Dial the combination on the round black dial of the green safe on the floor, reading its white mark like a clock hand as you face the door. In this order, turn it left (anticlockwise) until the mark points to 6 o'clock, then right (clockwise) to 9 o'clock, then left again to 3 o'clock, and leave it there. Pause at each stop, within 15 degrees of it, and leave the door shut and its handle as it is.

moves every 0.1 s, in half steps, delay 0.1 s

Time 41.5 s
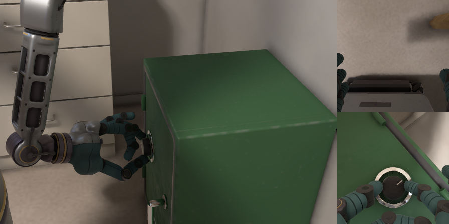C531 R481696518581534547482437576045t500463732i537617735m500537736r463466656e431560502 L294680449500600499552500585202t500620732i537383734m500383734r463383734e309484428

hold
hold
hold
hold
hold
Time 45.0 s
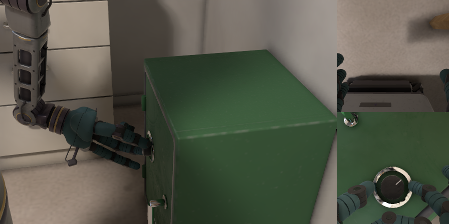C531 R481696520595529488485576564075t500444731i537617735m500548736r463466656e419566496 L294680449500600499552500585202t500620732i537383734m500383734r463383734e309484428

hold
hold
Rt500502500
hold
hold
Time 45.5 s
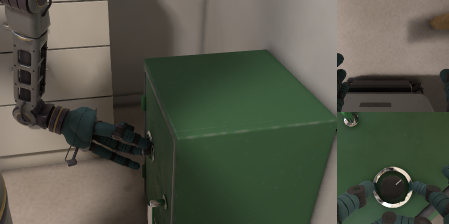C531 R481696520595529488485576564082t500444731i537617735m500555735r463466656e419566496 L294680449500600499552500585202t500620732i537383734m500383734r463383734e309484428

R499494498510500502500
R501494497521500505500
R501494497536498509500
R501494497548500512500
R500494496558500513500
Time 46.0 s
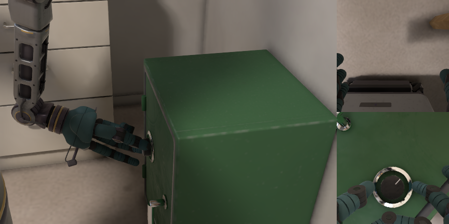C531 R481696520594533493482565574081t500445732i537617735m500555735r463466656e422560501 L294680449500600499552500585202t500620732i537383734m500383734r463383734e309484428

R502494495562502516500
R501494493562502516500e524468521
R503494492562502516500
R502496490562502516500
R501496493561502514500
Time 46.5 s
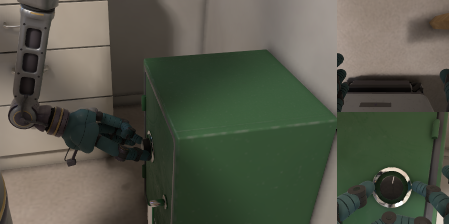C531 R481696519589544516477513596081t500445732i537617735m500555735r463466656e428549509 L294680449500600499552500585202t500620732i537383734m500383734r463383734e309484428

R501498493563502513500
R501500493563500513500
R501500493560500513500e504544469
R499498494553500512500
R499498494542500508500
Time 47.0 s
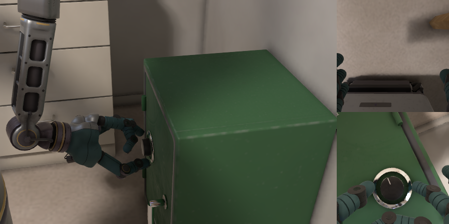C531 R481696519583539539480456587081t500445732i537617735m500555735r463466656e429554506 L294680449500600499552500585202t500620732i537383734m500383734r463383734e309484428

R502500495530498505500
R502498499515498504500
hold
hold
hold
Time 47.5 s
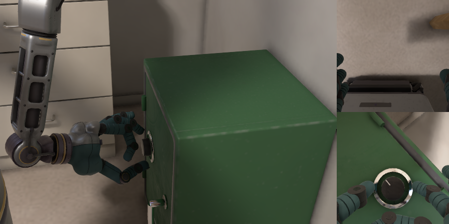C531 R481696518581534548483436575081t500445732i537617735m500555735r463466656e429560502 L294680449500600499552500585202t500620732i537383734m500383734r463383734e309484428

Rt500515500m500488500
Rt500517500m500491501
Rt500515500m500491501
Rm500490500
Rt500505500m500489500
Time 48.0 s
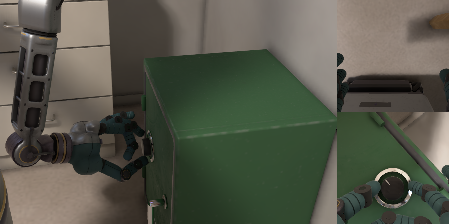C531 R481696518581534548483436575057t500460732i537617735m500546736r463466656e429559502 L294680449500600499552500585202t500620732i537383734m500383734r463383734e309484428

Rt500507500m500489499
Rt500509500m500489499
Rt500510499m500488499
Rt500511498
Rt500512497
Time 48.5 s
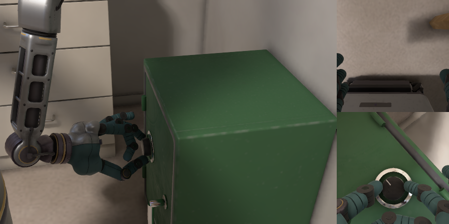C531 R481696518581534547483436575046t500463733i537617735m500537737r463466656e429559502 L294680449500600499552500585202t500620732i537383734m500383734r463383734e309484428

Rt500512495
Rt500513494
R503494501499500498500t500513493
R501494502490500498500
R502494504479500495500
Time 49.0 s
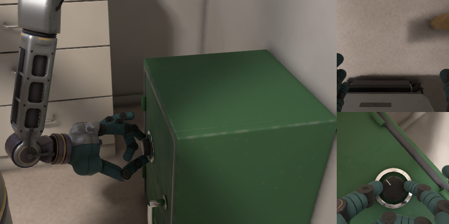C531 R481696518581534548482437575045t500463732i537617735m500537737r463466656e429560501 L294680449500600499552500585202t500620732i537383734m500383734r463383734e309484428

R501492506464502491500
R501492506452502488500e503460528
R502492508440502487500e504458530
R503492510437502485500e498464523
R501492511437504485500e493476517
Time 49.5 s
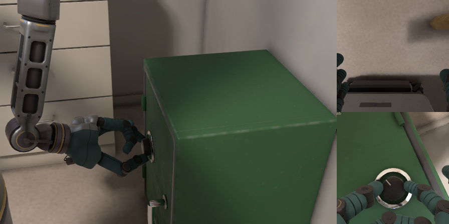C531 R481696518584541535477468592044t500464730i537617735m500537737r463466656e429552507 L294680449500600499552500585202t500620732i537383734m500383734r463383734e309484428

R502494513437504485500e493488508
R502494513435502486500e494500501
R504494512435502486500
R504496512437502485500
R504496512438502484500
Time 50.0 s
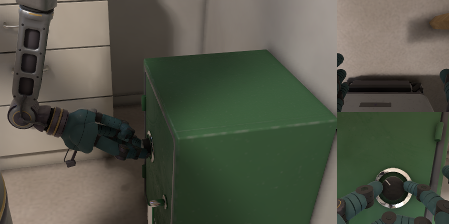C531 R480696519590542508478529593044t500463730i537617735m500536737r463466656e426550509 L294680449500600499552500585202t500620732i537383734m500383734r463383734e309484428

R503498510441500485500
R504498509446500487500
R504496507460498491500
R504496504474498493500
R504496504488496495500
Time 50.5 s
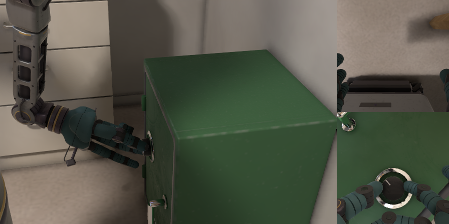C531 R480696519594530488485573566045t500463730i537617735m500536737r463466656e419564498 L294680449500600499552500585202t500620732i537383734m500383734r463383734e309484428

hold
R504494504502498499500
hold
hold
Rt500483500m500511500
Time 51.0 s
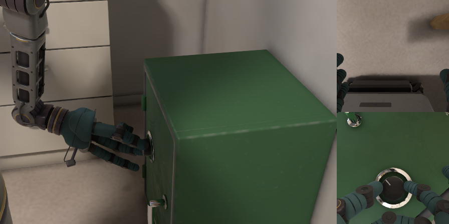C531 R480696519595528487486577562045t500463730i537617735m500536737r463466656e418567496 L294680449500600499552500585202t500620732i537383734m500383734r463383734e309484428

hold
Rt500482500m500512500
Rt500487500m500510499
Rt500496501m500508498
Rt500500501
